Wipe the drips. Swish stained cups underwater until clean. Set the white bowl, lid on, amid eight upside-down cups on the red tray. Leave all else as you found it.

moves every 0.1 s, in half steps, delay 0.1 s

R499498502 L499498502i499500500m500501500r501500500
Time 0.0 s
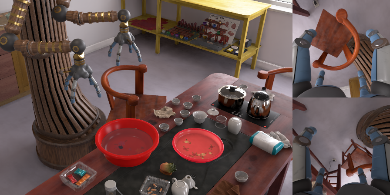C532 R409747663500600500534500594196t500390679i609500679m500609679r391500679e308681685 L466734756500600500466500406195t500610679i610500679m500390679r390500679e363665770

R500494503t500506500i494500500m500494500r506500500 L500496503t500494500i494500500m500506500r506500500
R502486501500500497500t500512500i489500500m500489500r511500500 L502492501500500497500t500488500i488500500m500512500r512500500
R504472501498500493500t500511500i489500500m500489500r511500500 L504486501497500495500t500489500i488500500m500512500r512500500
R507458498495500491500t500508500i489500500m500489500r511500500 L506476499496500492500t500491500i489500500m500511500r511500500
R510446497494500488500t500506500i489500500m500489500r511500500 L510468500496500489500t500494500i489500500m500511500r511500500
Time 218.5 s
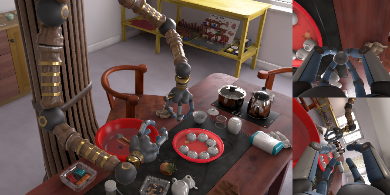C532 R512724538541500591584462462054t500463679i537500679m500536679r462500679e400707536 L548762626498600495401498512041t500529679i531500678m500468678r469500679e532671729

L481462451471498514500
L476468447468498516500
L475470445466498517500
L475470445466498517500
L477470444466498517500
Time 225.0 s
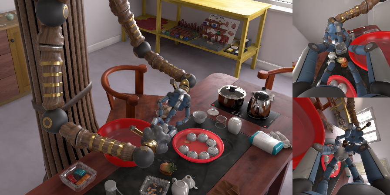C532 R523731551530526592591464481042t500470679i530500679m500531679r469500679e405704530 L532729573461526412412462528072t500546679i545500679m500454678r455500679e495703717

R531524533467488510500e538472450 L542518557533500486500
R531524533467488510500e542472457 L542518557532500488500
R532526535466488508500e548472463 L542518557532498488500
R532526535466490508500e551472468 L542518557533498486500
R532524535466490506500e553472472 L542518557533500486500
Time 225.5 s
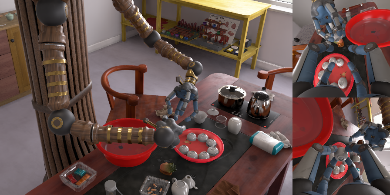C532 R531739560515555582595470503042t500470679i530500679m500531679r469500679e416697518 L544736589468557424407467515072t500546679i545500679m500454678r454500679e509690729

R532524535465490504500 L541518555533500486500
R531526533465492504500 L541520555534498487500
R531526533465494504500 L541520555534498487500
R529524534463494503500 L540520553533498486500
R530524536463494503500r510499496 L540520553533498486500e548452500
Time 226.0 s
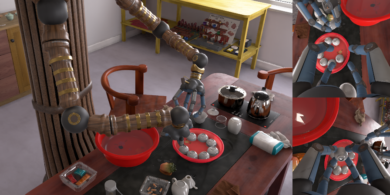C532 R540748568505579560596479520042t500470679i530500679m500531679r469500679e431690512 L557742605477581446403476505072t500546679i545500679m500454678r454500679e522677735

R532526535464494502500 L540518553533500486500
R532528535463496500500 L542518552533500486500
R530526536463498500500 L542520552534498487500
R529526534463498500500e577472522 L540520553534498487500e542460481
R529528534463498500500e581472532 L539520551533498486500e542462476
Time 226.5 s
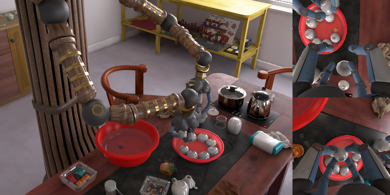C532 R549756577500595530595490530042t500470679i530500679m500531679r469500679e451683514 L569749621489596473401488498072t500546679i545500679m500454678r454500679e534666734

R529524534465498499500e576476539 L537520548531498487500e535468473
R525522532469500499500e569478543 L532518544528498489500e530476471
R518518524476500498500 L523512533523500491500
R511510515483500498500 L514506520515500494500
R504504507 L506502510509500495500
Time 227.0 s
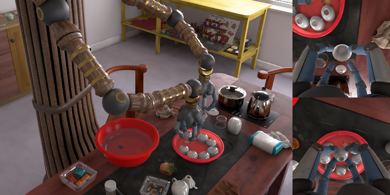C532 R557763584500600502595499532042t500470679i530500679m500531679r469500679e470677524 L579754633499600498400498495072t500546679i545500679m500454678r454500679e542658729

R498500501497500499500
L497498499
hold
hold
hold
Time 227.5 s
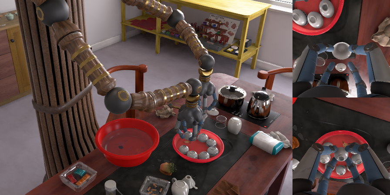C532 R557763585500600500595500532042t500470679i530500679m500531679r469500679e472676526 L579755634500600500400500495072t500546679i545500679m500454678r454500679e543657728

hold
R496498498 L496498498
Rr510498496
hold
hold
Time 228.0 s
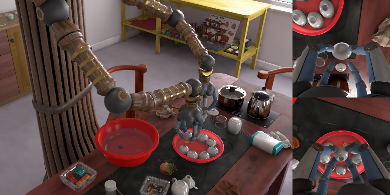C532 R557763584500600500595500532042t500470679i530500679m500531679r469500679e472676526 L579755634500600500400500495072t500546679i545500679m500454678r454500679e543657728

R497504499 L497502499t500506500i506500500m500494500r494500500
R497512499 L497506499t500512500i512500500m500488500r488500500
R497522499 L496514500t500511500i512500500
R497528499 L496520500
R497532499 L497530502i503500500m500497500r497500500
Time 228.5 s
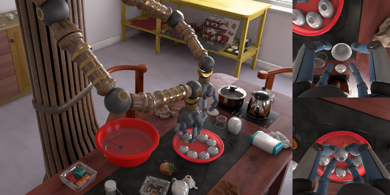C532 R557767584500600500595500532042t500470679i530500679m500531679r469500679e472677527 L579757634500600500400500495093t500557679i556500679m500444678r444500679e542658728

R499530498 L497536499
R498524497 L497538499e499514482
R497518499 L497534499e500510484
R497512499 L497522499
R496506500 L496512500
